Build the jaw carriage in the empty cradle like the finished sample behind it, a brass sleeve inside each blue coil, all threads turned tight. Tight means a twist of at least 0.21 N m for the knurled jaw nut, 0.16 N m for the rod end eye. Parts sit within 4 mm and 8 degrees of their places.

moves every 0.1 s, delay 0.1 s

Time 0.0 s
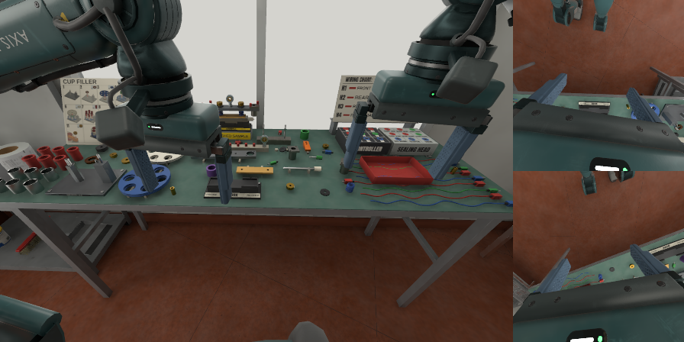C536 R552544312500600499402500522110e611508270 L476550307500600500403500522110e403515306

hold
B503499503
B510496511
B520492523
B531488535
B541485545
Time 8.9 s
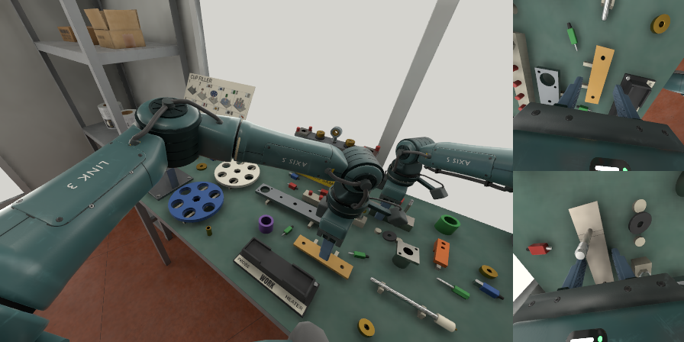C536 R596617354500600500438500422036e604534284 L544602317500600500437500422056e470532321

R500500500500500500462
hold
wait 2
R500486500 L491492503500498500500
R499472500501498500500 L480482507500495500500
R491456504501491500500 L469473510500492500500
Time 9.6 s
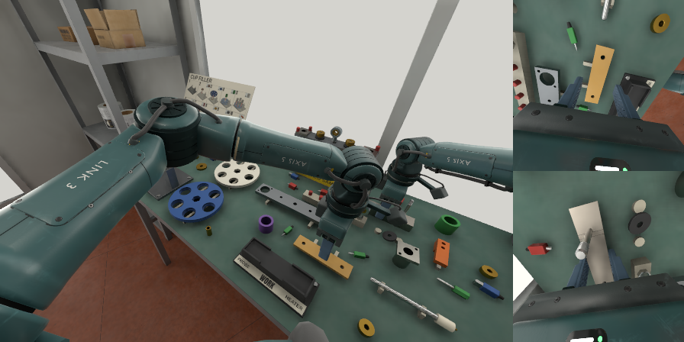C536 R596615353500600499438499422036e604532283 L541600318500600500439500421056e465529321

R480449505501483500500 L462468511500491500500
R472456507501475499500 L459466512500491500500
R469467509501470499500 L459466512500491500500e459478498
R467474509500468500500 L459467512500491500500
R468474508500469500500 L459467512500491501500
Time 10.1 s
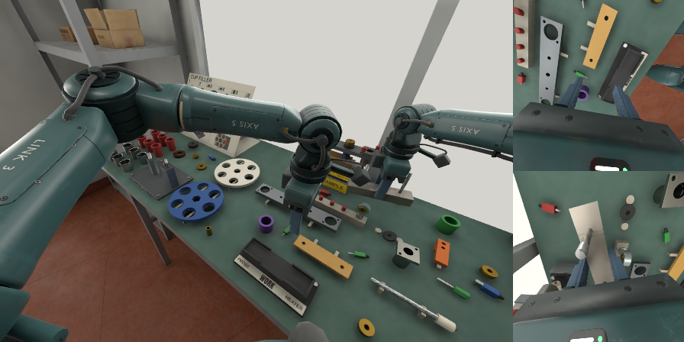C536 R584596357500600500474500403036e599524286 L522583325501600500453501412056e444519321

R468475506500469500500 L459466512500490501500
R469478504501469500500 L460466512500490500500
R470482502501468500500 L460466513500491500500
R471485499500468499500 L460467512500491500500
R471487498500469499500e487493505 L459467512500491501500
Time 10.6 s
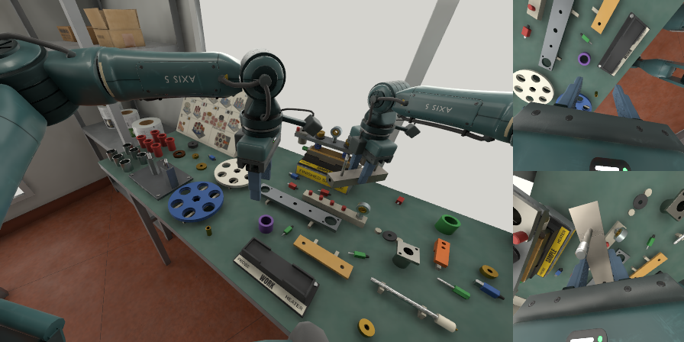C536 R568586360499600500533500405036e592521289 L500565332501600501469501405056e424513316

R471488497500469500500e488493504 L459467512499491501500
R472489495500469500500e490495503 L460467512500491500500
R473492493500469500500e492497502 L462468512500491500500
R473494491501469500500e495498502 L468473509500492501500
R474497490500469500500e495498501 L477481506500494501500
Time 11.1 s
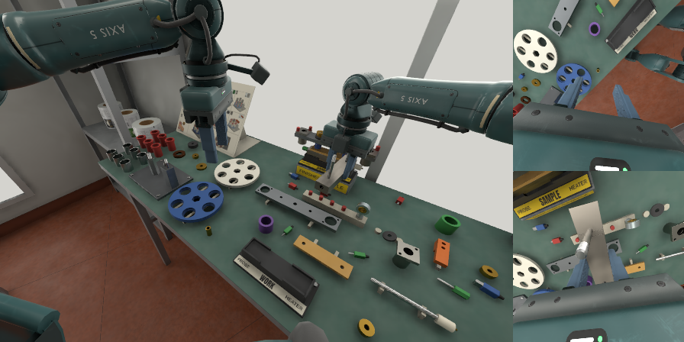C536 R551582357500600500583500444036e587519291 L478547339500600500486500401056e411509309

R475500487500468500500e496499502 L488490503
R475502486500469500500e497500501 L496497501
R475503484500469500500e497499501 L500499500500500500500
R476504483500469500500
R477506481500469500500 L500500499
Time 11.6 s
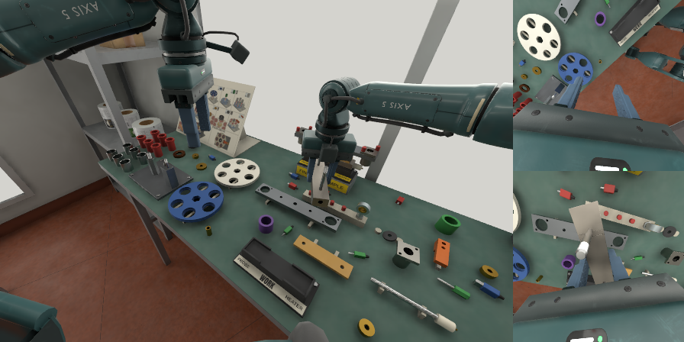C536 R539585351500600499600500494036e585520292 L475544340500600500489500401056e409509307

R478509479500468500500
R478512477500468500500
R479514475499469500500
R479516474499469500500
R480515474500470500500
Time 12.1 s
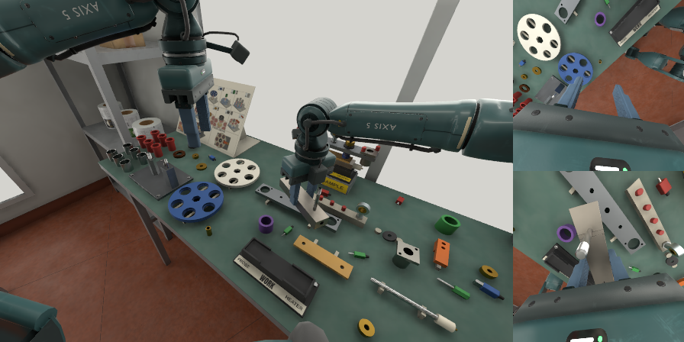C536 R527594338500600498583501555036e585523293 L475544340500600500489500401056e409509307

R482513478500474500500
R487509483500480500500
R493503491500489500500
R497499496
R499497499500500500500
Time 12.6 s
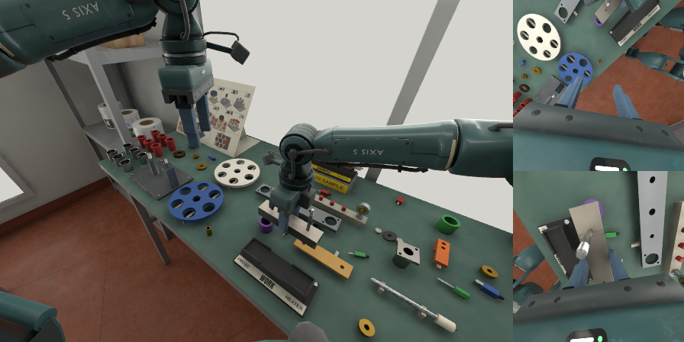C536 R521599330500600499563501578036e584526294 L475544340500600500489500401056e409509307

hold
R500496500
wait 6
R500496499
L500499499
hold
hold
hold
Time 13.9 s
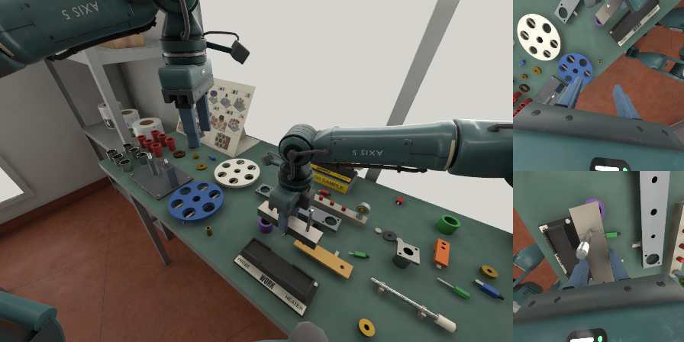C536 R521599330500600498563501578036e584526294 L475544340500600500489500401056e409509307

R496500488500499499500
R491503476e500495499
R486506466e498496500
R486507463e496498501
R487507466499499500500e496498501
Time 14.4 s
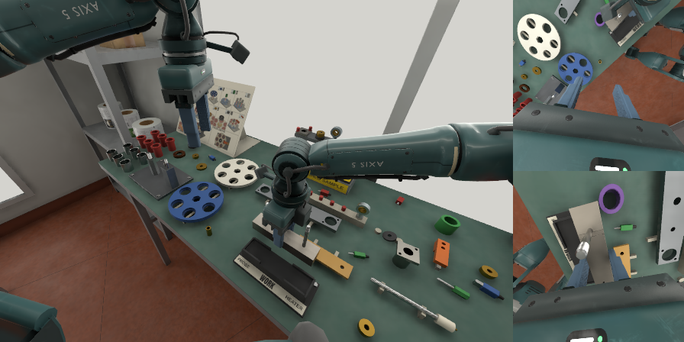C536 R515603316501600499562501578036e583525294 L475544340500600500489500401056e409509308

R490505474e496499501
R494503486e496500501
R498504494e498502501
R500504499e499503501
R500504500e499503501
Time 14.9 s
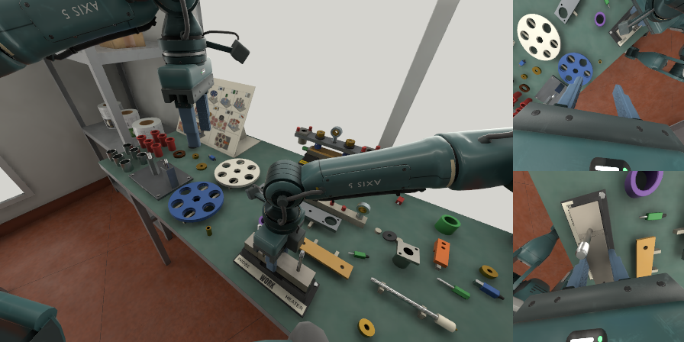C536 R513607310501600498561501579036e582527295 L475544340500600500489500401056e409509308

R500503500e498503501
R500502500e500501500
R500502500e500502500
Re501502500
hold
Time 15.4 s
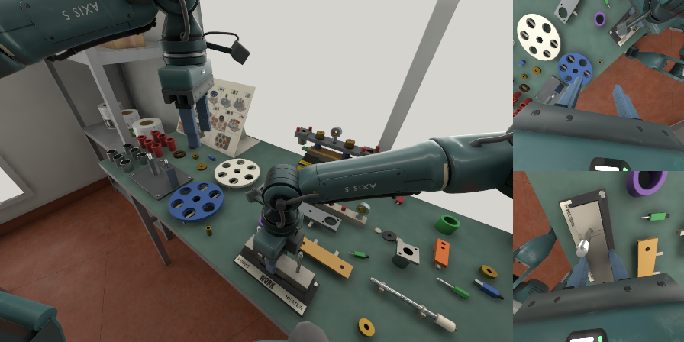C536 R513608311502600498561501579036e581528295 L475544340500600500489500401056e409509308

hold
R500500500
R500499500
hold
R499499501
R499499500
hold
R499499499
R500499498
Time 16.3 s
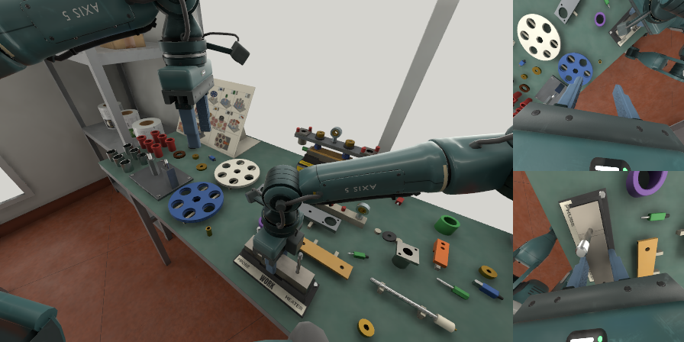C536 R513608310501600498562501579036e581528295 L475544340500600500489500401056e409509308

hold
R501499499
hold
R502499500
R501499501
hold
R500499502
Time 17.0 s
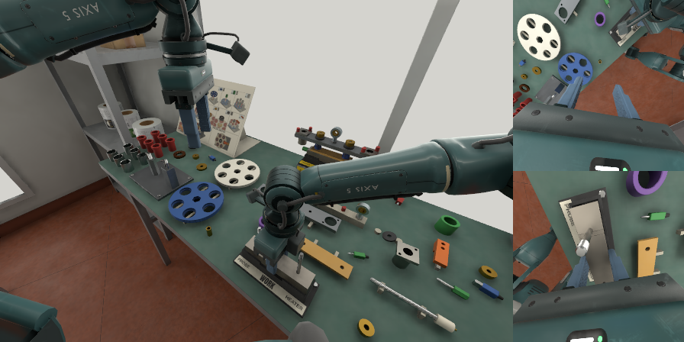C536 R513608311501600498561501579036e582528295 L475544340500600500489500401056e409509308

R499499502
hold
R498499501
R499499500
R500499499
R500500499
R500501499
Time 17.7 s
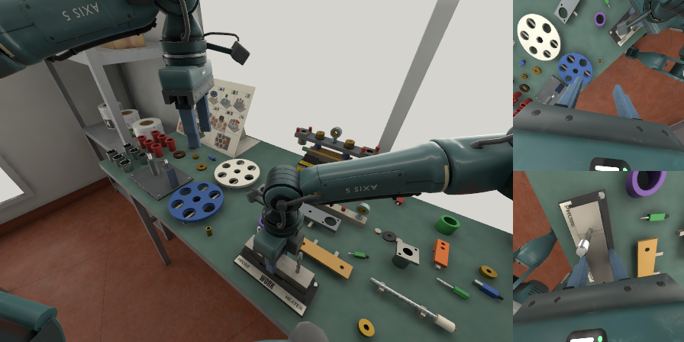C536 R513608311501600498562501579036e581528295 L475544340500600500489500401056e409509308

hold
hold
R501495500
R502488503
R505483515
R510481529
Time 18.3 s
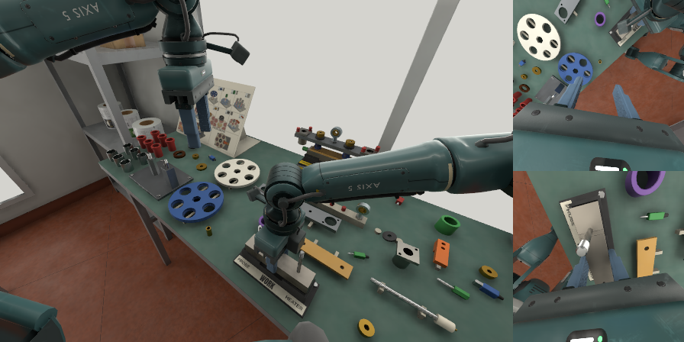C536 R513606311500600495562504579036e583528295 L475544340500600500489500401056e409509308

R516479543
R520480553
R513486535
R507486522
R503488512e497494500
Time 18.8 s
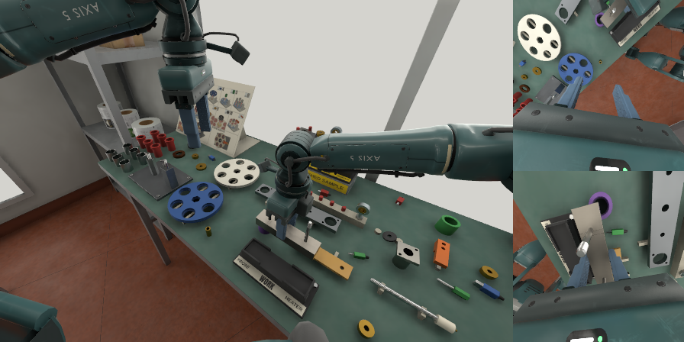C536 R520600328501600497562502579036e583527294 L475544340500600500489500401056e409509308

R502493506e499494499
R501496502e499498500
Re500500500
hold
hold
hold
